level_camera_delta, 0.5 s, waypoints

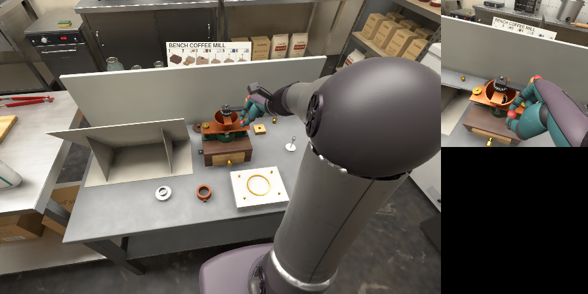R 77 493 530, -46 89 -2, -5 0 100, 5, tips 15 31 124, 18 57 125, 7 45 62, -10 42 56, -22 42 51. Base. Head -9 50. Camera 1484, 0 77 64, 100 0 0

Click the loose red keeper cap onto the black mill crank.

R445453563500467500495t506531487i504470484m500500500r500501499l501499500 B500500500
